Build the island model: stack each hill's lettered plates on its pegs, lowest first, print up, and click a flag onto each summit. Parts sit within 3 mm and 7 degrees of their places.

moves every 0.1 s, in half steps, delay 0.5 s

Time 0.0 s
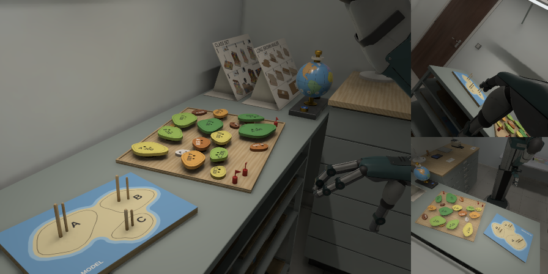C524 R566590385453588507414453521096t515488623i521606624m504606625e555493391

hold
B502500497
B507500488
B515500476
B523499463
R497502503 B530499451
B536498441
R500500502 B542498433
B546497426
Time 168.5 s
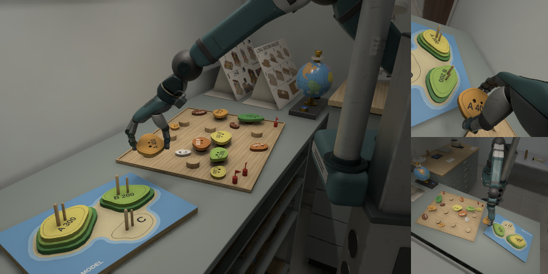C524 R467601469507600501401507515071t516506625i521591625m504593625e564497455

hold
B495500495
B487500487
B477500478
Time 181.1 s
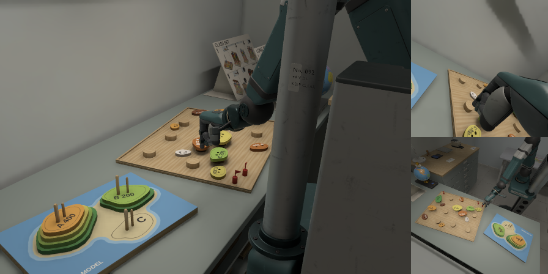C524 R504602476477594524454467583000t521544580i517547624m507544574e559487402

B567501501
B563501501
B556501502
B549501502
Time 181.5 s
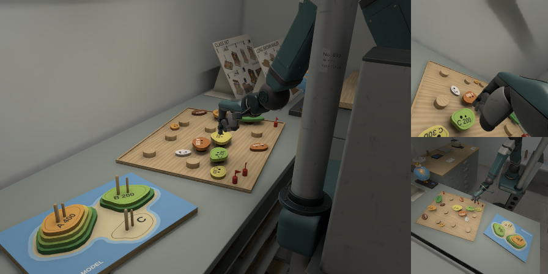C524 R517602501476594524452468582000t521544580i517547624m507544574e574487428

B542501501
B535501500
B526501499
B517501499
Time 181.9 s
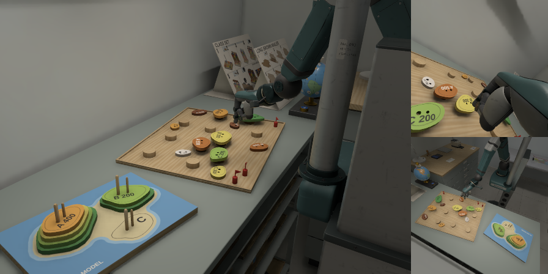C524 R530602524476594523451468581000t521544580i517547624m507544574e587487452

B508501500
B508501508
B518501525
R500500500 B534502544
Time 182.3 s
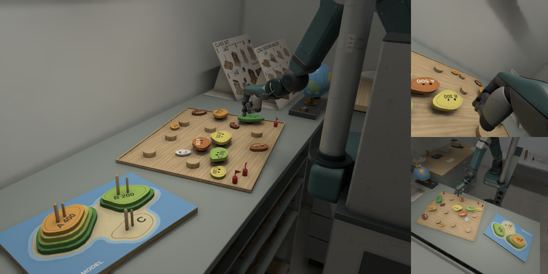C524 R538602539476594523451468581000t521544580i517547624m507544574e596487467

B546503555
R500500502 B552503560
B551503560
B544503553
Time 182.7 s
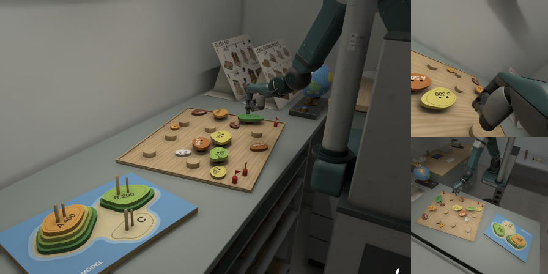C524 R541602543476594523451468581000t521544580i517547624m507544574e598487471

B532502539
B517501518
hold
R502498500
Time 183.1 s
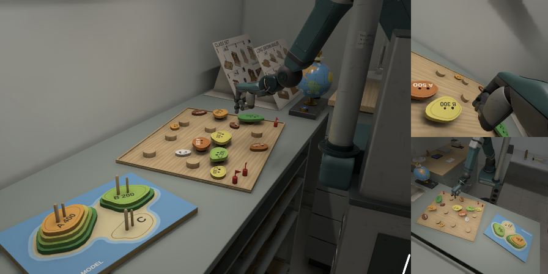C524 R530602545472594519439467572000t521544580i517547624m507544574e598487483

hold
hold
hold
hold
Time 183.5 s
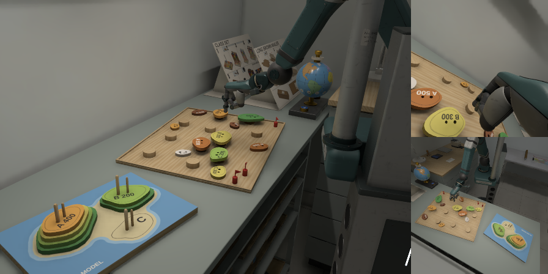C524 R522602546470594516431468564000t521544580i517547624m507544574e597487493

hold
hold
hold
hold
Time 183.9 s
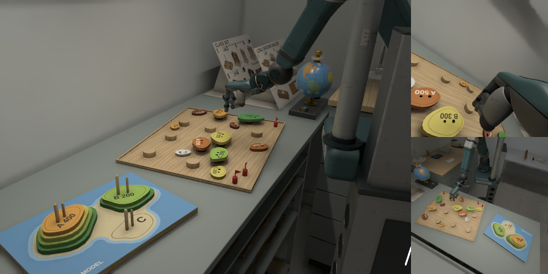C524 R523602546471594516431468565000t521544580i517547624m507544574e597487493

hold
hold
hold
R499504502
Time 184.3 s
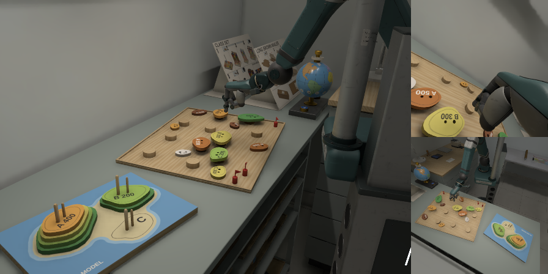C524 R522602546471594516431467564000t521544580i517547624m507544574e597487493

R493522516500502500500
R486544530
R479564542500504500500
R478572546500504500500
R485568534
R494562518500502500500
R501554504
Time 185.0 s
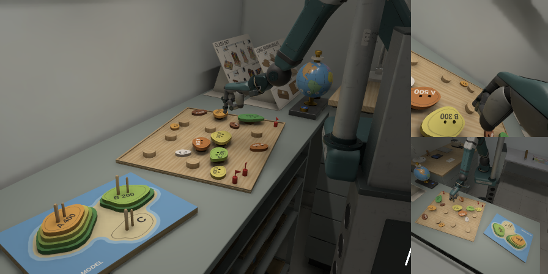C524 R522603547471594516431467565000t521544580i517547624m507544574e596488494

R505546497
R518528490
R532510486500502502500
R541500482
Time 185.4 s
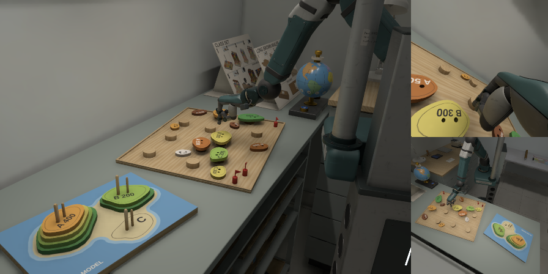C524 R517618555471594516433468567000t521544580i517547624m507544574e587499503

R541500482500502500500
R536500486500502500500
R530500489500502500500
R519500494
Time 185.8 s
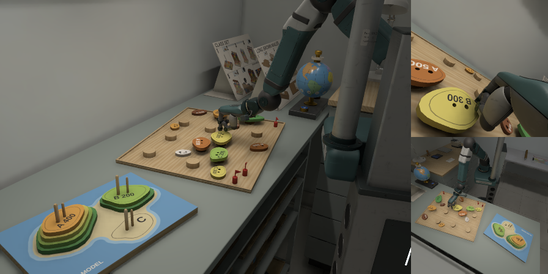C524 R520626555471594517433468567000t521544580i517547624m507544574e583505507

hold
hold
hold
R498474499502494491500
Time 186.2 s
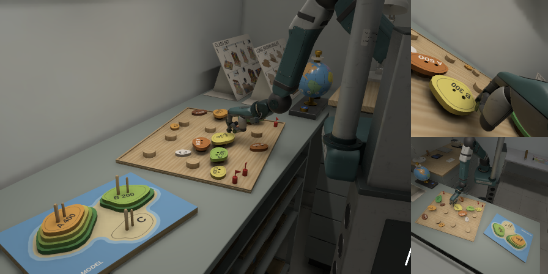C524 R527626551471594518435467568000t521544580i517547624m507544574e585503506

R493450496505484478500
R488450491509468461500
R485470489514454445500
R481482488514444437500
R482484486513440440500
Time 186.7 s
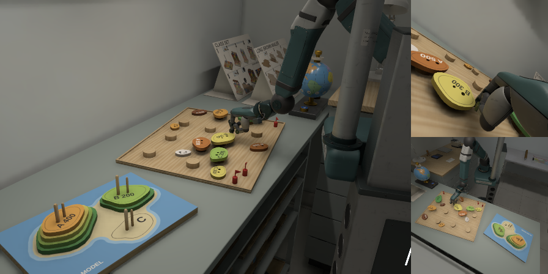C524 R529626551471594518435467568000t521544580i517547624m507544574e586502506

R484484483511436442500
R484486483508434445500
R484488483506430445500
R486488485502428448500
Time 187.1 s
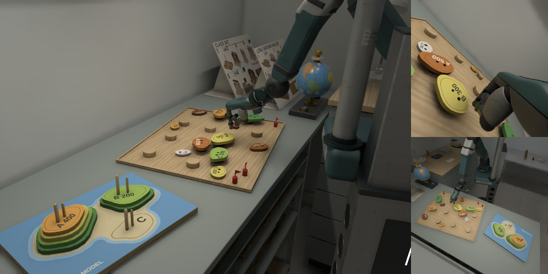C524 R528618550492597521416482551000t521544580i517547624m507544574e591494500

R488488484501426451500
R488488484497426453500
R490488484494424456500
R491486486491424459500
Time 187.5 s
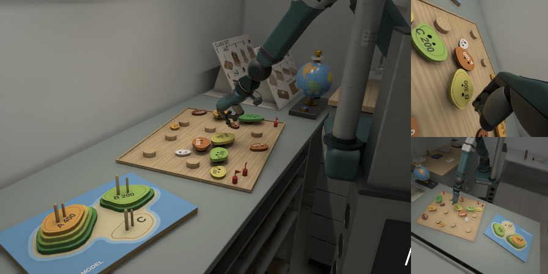C524 R525615547520592533402518510000t521544580i517547624m507544574e590493496

R491484488487422462500
R493486487484422465500
R493484489478422466500
R493484489474424469500
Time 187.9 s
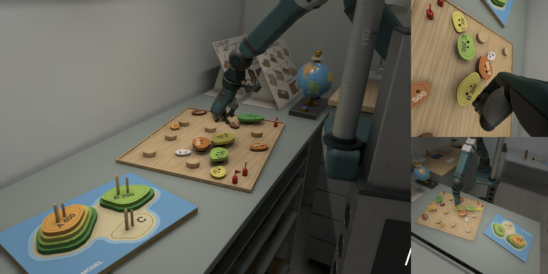C524 R523612545530583548421549463000t521544580i517547624m507544574e585497496

R491484490470424470500
R491484490465424473500
R492482492460426476500
R490482494456428479500
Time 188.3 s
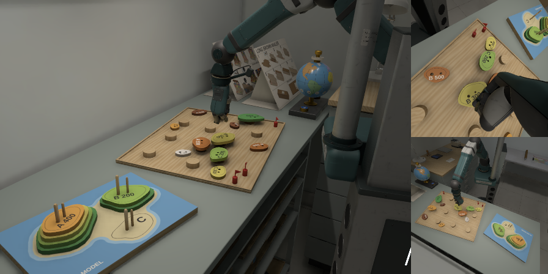C524 R521609542523580556469560427000t521544580i517547624m507544574e579502497

R490482494453432482500
R490484494451438485500
R490488494458450487500
R493492496467466491500
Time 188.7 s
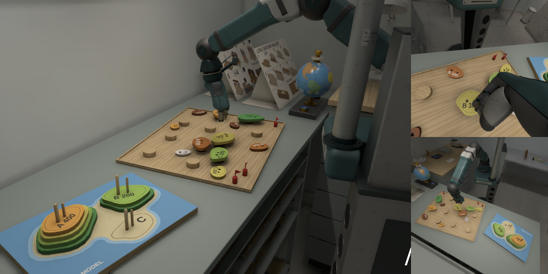C524 R519606540511587548525544414000t521544580i517547624m507544574e572511499

R495496497481482496500
hold
hold
R502500500500500500500
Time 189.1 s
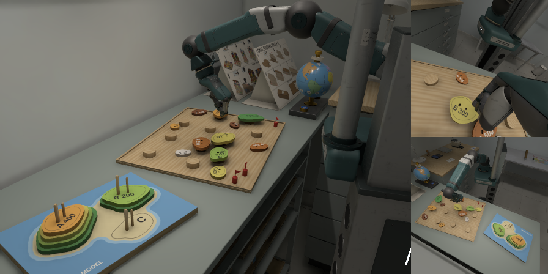C524 R517602538506597522568512428000t521544580i517547624m507544574e566523502

hold
hold
R500500500i500502500
Rt499500510i498514504m499501505
